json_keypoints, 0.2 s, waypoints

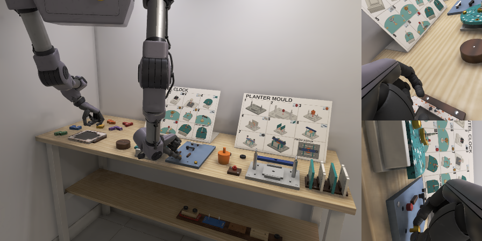R 119 -319 36, 3 -73 -68, 97 -15 20, 2, tips 15 34 124, 21 57 126, 5 44 67, -12 41 59, -27 39 54. L 437 109 75, -19 -3 -98, -39 92 4, 14, tips 15 -26 108, 23 -66 109, 5 -44 74, -11 -40 66, -27 -38 59. Base. Camera -928 -187 511, 95 -12 -28, -12 -99 2
{"right": {"points": [115.2, -230.8, 117.7, 108.0, -317.2, 34.0, 129.3, -320.4, 38.4], "thumb": [15.4, 33.7, 124.5], "index": [21.3, 57.1, 125.6], "middle": [5.0, 44.3, 66.9], "ring": [-11.5, 40.9, 59.1], "little": [-27.5, 39.1, 54.2]}, "left": {"points": [460.2, 112.7, 193.1, 430.8, 124.3, 76.1, 443.9, 93.1, 74.6], "thumb": [15.2, -26.2, 108.4], "index": [22.7, -66.5, 109.5], "middle": [5.0, -43.5, 74.1], "ring": [-11.3, -39.7, 66.2], "little": [-27.1, -37.7, 59.4]}, "base": [0.0, 0.0, 0.000]}

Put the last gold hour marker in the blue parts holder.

{"right": {"points": [111.2, -228.9, 112.0, 108.2, -317.1, 30.1, 127.4, -319.9, 34.8], "thumb": [16.9, 40.5, 122.7], "index": [21.2, 50.8, 123.6], "middle": [5.0, 44.3, 67.0], "ring": [-11.6, 41.6, 58.3], "little": [-27.5, 38.9, 53.8]}, "left": {"points": [460.3, 112.8, 193.1, 430.9, 124.4, 76.2, 444.0, 93.1, 74.7], "thumb": [15.2, -26.0, 108.4], "index": [22.2, -66.6, 109.4], "middle": [5.0, -43.5, 74.2], "ring": [-11.6, -40.2, 65.5], "little": [-27.1, -37.7, 59.5]}}
